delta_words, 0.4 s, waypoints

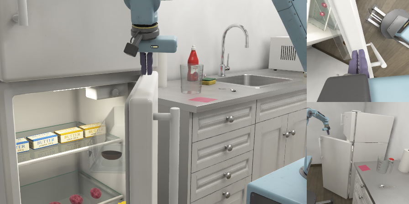R -18 96 882, 2 96 29, 99 1 -12, 3. Base. Camera 309, 0 20 98, 100 0 0

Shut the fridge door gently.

R right 49 near 11 tipaway 2 ccw 25 open 4 B500500500
